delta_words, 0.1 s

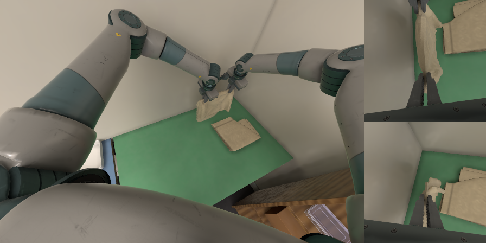R 316 558 652, 7 93 36, 48 29 -83, 8. L 144 562 569, 7 93 36, 48 28 -83, 8. Base. Head 14 54. Camera 870, 0 82 58, 100 0 0

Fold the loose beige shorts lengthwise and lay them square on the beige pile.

R right 3 down 1 away 1 tipaway 0 close 3 L right 2 away 1 tipaway 0 open 1 B532456499
